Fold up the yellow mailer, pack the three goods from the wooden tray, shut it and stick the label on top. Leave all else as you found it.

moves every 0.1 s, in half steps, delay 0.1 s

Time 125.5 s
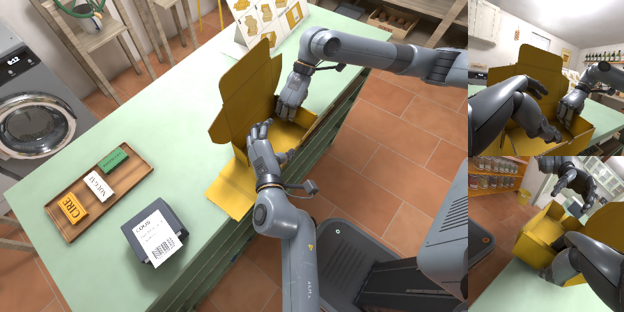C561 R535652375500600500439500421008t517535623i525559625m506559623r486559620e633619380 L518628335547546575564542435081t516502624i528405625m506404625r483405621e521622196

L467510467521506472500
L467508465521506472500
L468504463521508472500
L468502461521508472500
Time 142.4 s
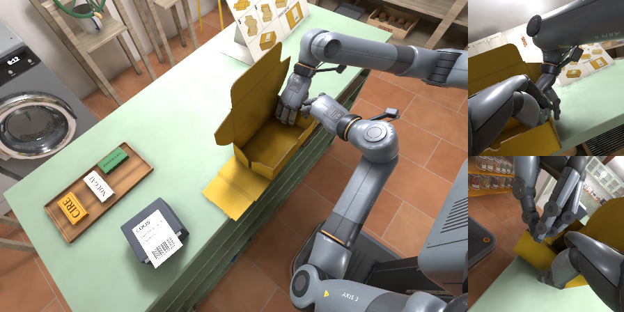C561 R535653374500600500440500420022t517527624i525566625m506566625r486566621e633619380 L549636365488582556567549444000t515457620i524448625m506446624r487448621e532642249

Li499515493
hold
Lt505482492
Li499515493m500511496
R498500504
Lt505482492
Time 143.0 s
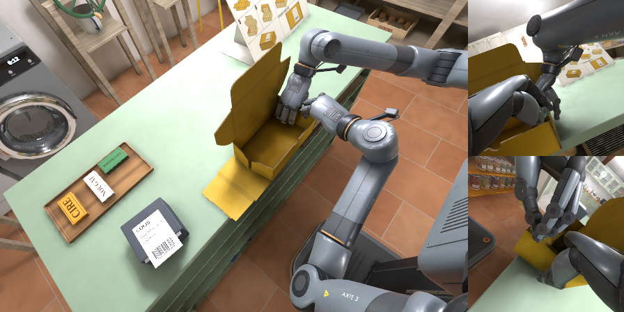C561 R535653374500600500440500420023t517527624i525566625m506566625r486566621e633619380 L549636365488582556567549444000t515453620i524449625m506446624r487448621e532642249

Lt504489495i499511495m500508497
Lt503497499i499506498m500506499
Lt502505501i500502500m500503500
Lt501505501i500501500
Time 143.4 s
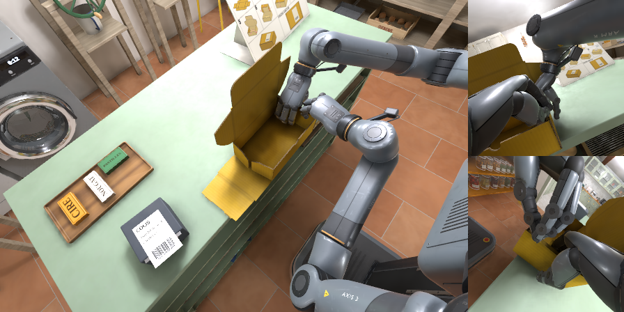C561 R535653374500600500440500420023t517527624i525566625m506566625r486566621e633619380 L549636365488582556567549444000t515454621i524447625m506446624r487448621e532642249

hold
R498504504 Lt502494498i499507497m500506499
Lt503484493i499512494m500509497
R498504504 Lt504479491i499515493m500510497
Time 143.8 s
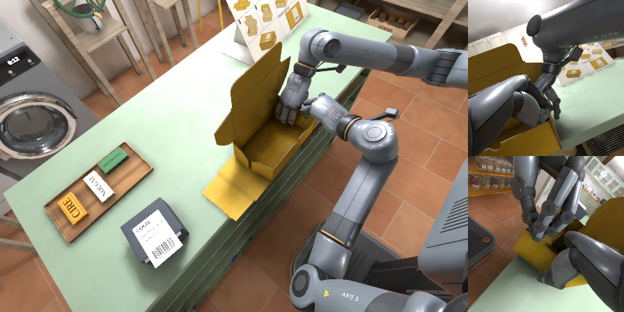C561 R535653375500600500440500420023t517527624i525566625m506566625r486566621e633619380 L549636365488582556567549444000t515456621i524449625m506446624r487448621e532642249

Li499513493m500510496
hold
Li499513493
Rt500498500i500502500m500502500r500502500 L496520504t506482492i499514493m500510496
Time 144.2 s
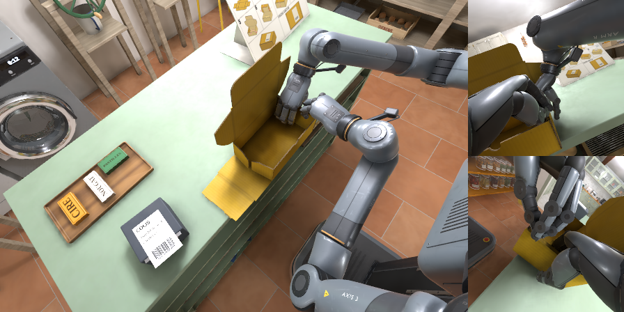C561 R535653375500600500440500420023t517527624i525566625m506566625r486566621e633619380 L549636365488582556567549444000t514453620i524450624m506446624r487448621e532642249

Rt500493500i501508500m500508500r499508500 L490494503494498499500t505492497i500506497m500504498r500495500
Rt500492500i501509500m500509500r499509500 L480464498490498499500t502511502i501491500m500493500r499487501
L469446485492508501500t500524503i502482500m500488500r499484500e474486503
L463454468490518501500t500524503i502483500m500484501r499489499e456480478
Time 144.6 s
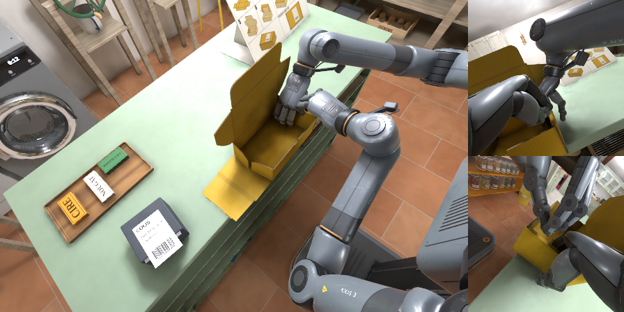C561 R535654375500600500440500420037t517521624i526574625m506574625r485574621e633619380 L546632364488584552567546441000t515456621i524445624m506443624r486440622e531642251

L454472455490526503500t501517502i501487500m500489500r499492499e449478449
R498492498500502500500t500498500r500501500 L447484448489532505500e445472424
R498456498500504500500t500494500i500505500m500505500r500505500 L435494443491534505500i500498500e443462402
R499416494500506498500 L428496438495532506500e447450386
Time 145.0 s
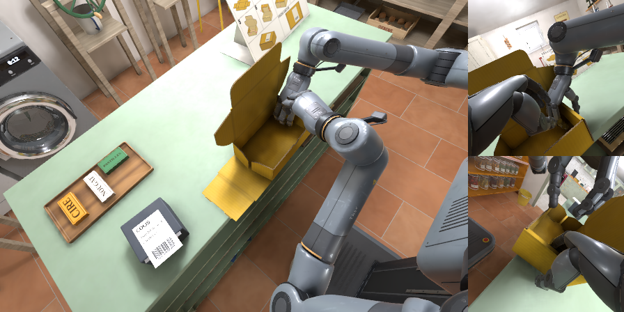C561 R535652375500600500439500421041t517518624i526576625m506575625r485576621e633619380 L535626354496588547551543425032t516477624i526429624m506429624r485430621e520637241

R492404483500508498500 L420496434501528506500
R479416470500508500500 L414498433505526507500
R461450448500508500500 L412500435507524507500
R447490430500506500500 L414500433507522509500
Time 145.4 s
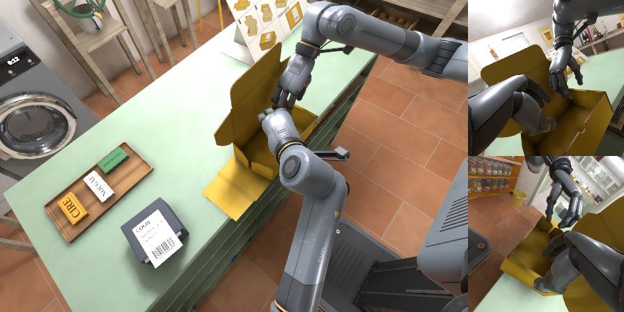C561 R532633370500600500435500424050t517513624i527580625m506580625r484580621e629614383 L517626340501587549531546417033t516478624i526429624m506429624r485429621e511624214

R452536441500504500500 L421506424511518509500
R468572463 L434512415515512510500
R486588482 L451522409519506512500
R496588496 L465530404521500512500
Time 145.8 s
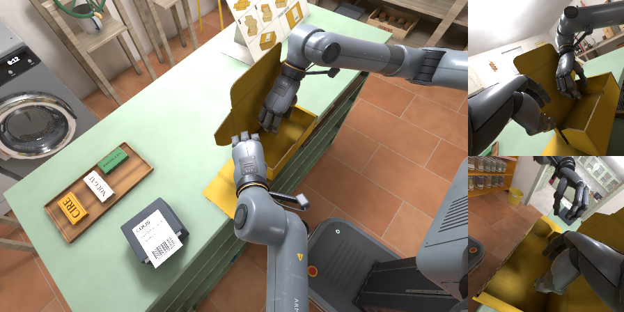C561 R522642358501600500433500426050t517513624i527580625m506580625r484580621e622617380 L501627323501582557517556419033t516478624i526429624m506429624r485429621e513603190

R502568502 L470536402521498512500
R502546502 L470538400521498512500
R500532500 L476546401523496512500
R500524500 L489558406525494511500
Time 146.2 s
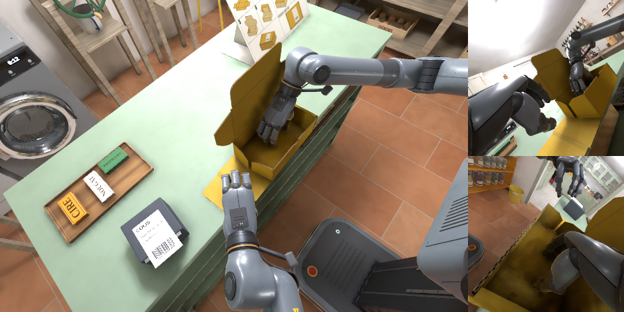C561 R522655359500600500433499426049t517513624i527579625m506579624r484580621e623622377 L494634302493572569511570429033t516478624i526429624m506429624r485429621e530597173

R502526502 L514574425525490507500
Rt500501500 L532582445522488504500
L525556472512490501500
Ri500502500m500503501 L509522495504496498500
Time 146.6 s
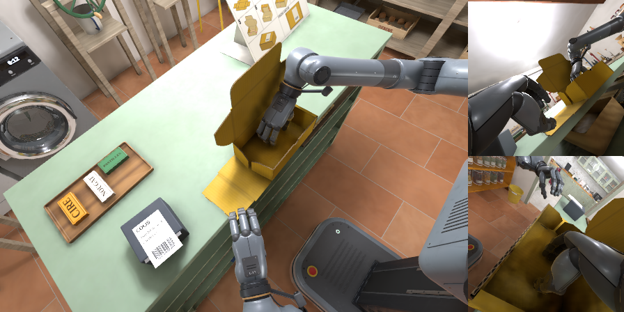C561 R522655358499600500433499426050t517512624i526579625m506578624r484580621e623622377 L498648286483558580511582443033t516478624i526429624m506429624r485429621e549605168

Rt500502500
Ri500502500m500503501
hold
Rt500503500i500503500m500504501
L494502503
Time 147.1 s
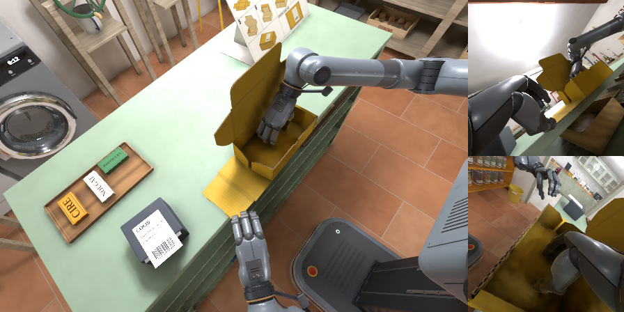C561 R522655358499600500433499426050t517512623i526579624m506579624r484580621e623622377 L499649286483557580512582444033t516478624i526429624m506429624r485429621e552607168

Ri500503501m500504501 L491504505
Rm500504501
hold
hold
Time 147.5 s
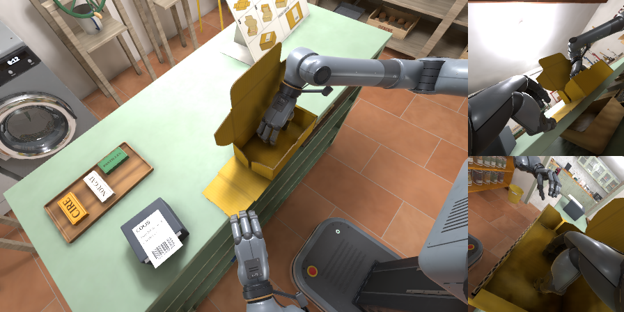C561 R522655359499600500433499426050t517513623i527579625m506580624r484580621e623622377 L498649287483557580512582444033t516478624i526429624m506429624r485429621e551607168

L481534512500494500500
Rt501503501m500504502 L466562523498488500500
L460546542
L462512555498500500500
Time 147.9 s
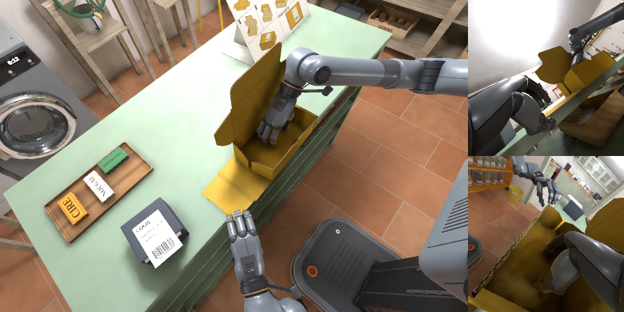C561 R522655359499600500433499426050t517513624i527579625m506580624r484580621e623622377 L493657290479557579515582445033t516478624i526429624m506429624r485429621e551614172

Ri500503500 L474470544500510500500
L487438525500520500500
L492430519500530500500
Rt500503499i500503500 L492438523500534500500
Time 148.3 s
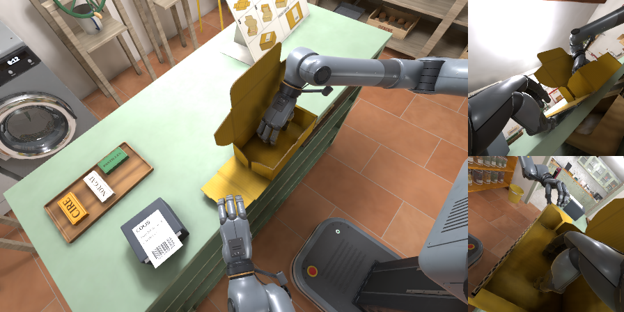C561 R522655359499600500433500426050t517513624i527580625m506580625r484580621e623622377 L490648298488557581508582444033t516478624i526429624m506429624r485429621e540614176

L493446527500536500500t500499500
Rm500504501 L495452532498538500500
L496452536500536498500t501497499
L498454538500536498500
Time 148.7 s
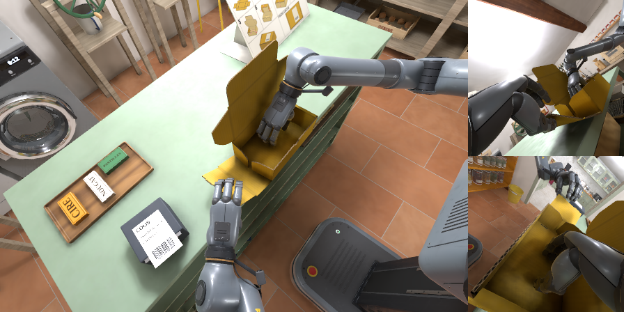C561 R522655359499600500433499426051t517513623i527580625m506580624r484580621e623622377 L490636304510558581492582443035t516480624i526429624m506429624r485429621e521599180

L500460540500536500500t501496499
L502464542500536500500
L507466547500538500500
L509468551498538500500t500498500
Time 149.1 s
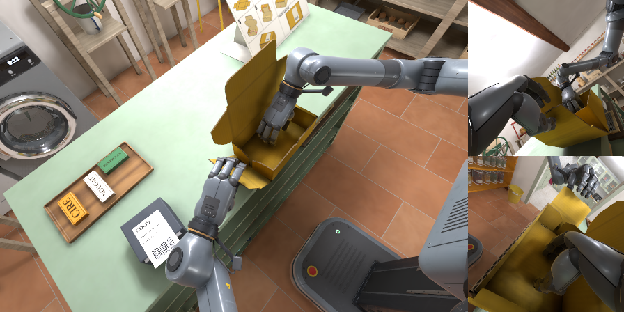C561 R522655359499600500433499426051t517513623i527580625m506580624r484580621e623622377 L493627312532557575477582448032t517477623i526429624m506429624r485429621e509595190

L514470558498536498500
L522472564500532498500
Rm500503502 L533480568500522500500
Rt500504501i500503501 L540490564500510500500t499499500
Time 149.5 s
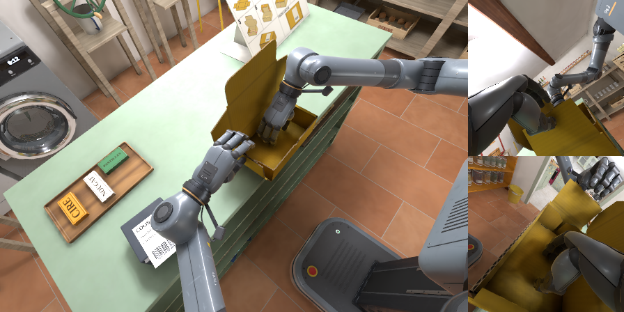C561 R522655359499600500433499426051t517513623i527580625m506580624r484580621e623622377 L498621324551557564464582455031t517477623i526429624m506429624r485429621e500598206

L539502554
L532514545
L526526541
L521534534t500501501
